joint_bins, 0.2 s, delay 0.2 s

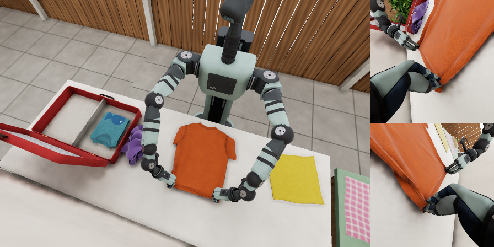R joints 95 15 44 46 9 -49 -114, 641 -107 29, 20 3 -98, -5 100 2, 0, tips 13 33 105, 19 43 106, 2 39 106, -11 38 102. L joints 96 25 54 56 23 -41 -125, 629 151 30, 20 0 -98, -4 100 -1, 0, tips 13 -32 105, 20 -41 105, 4 -42 106, -11 -38 102. Torso joints 689. Base. Camera 826 46 1082, -46 -16 -87, -33 94 0

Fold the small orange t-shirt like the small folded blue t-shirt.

127 127 128 125 128 127 128 0 128 128 128 128 128 128 128 128 128 128 128 128 127 127 128 125 127 127 128 1 128 128 128 128 128 128 128 128 128 128 128 128 128 128 128 128
